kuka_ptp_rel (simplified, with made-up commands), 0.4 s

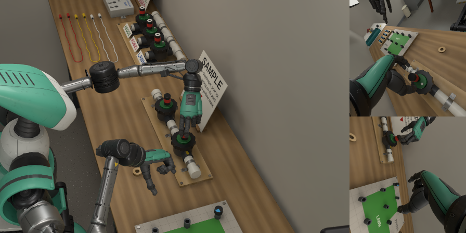R joints 116 76 -61 132 82 -87 5, 469 -250 246, 32 -39 -87, 77 64 0, 56, tips 15 -2 124, 15 95 125, 6 43 74, -10 40 66, -21 39 59. L joints 113 8 -75 35 118 -99 -77, 626 28 162, 0 0 -100, 37 93 0, 61, tips 16 -9 124, 24 -85 125, 7 -85 125, -10 -41 62, -22 -39 56. Torso joints 132. Base. Camera 230 -1069 1317, 22 69 -69, 96 -28 3

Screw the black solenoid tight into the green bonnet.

R: PTP_REL {A1 0.09, A2 0.00, A3 0.09, A4 -0.06, A5 0.10, A6 -0.07, A7 -0.06}
R: GRIP(57.0)
L: PTP_REL {A1 3.49, A2 14.59, A3 -1.37, A4 25.87, A5 1.08, A6 11.48, A7 18.77}
L: GRIP(70.3)
L: SET_index({index_x 0.0, index_y 1.0, index_z 0.1})
L: SET_ring({ring_x 0.1, ring_y -0.3, ring_z 1.6})
L: SET_little({little_x 0.7, little_y -0.6, little_z 1.0})
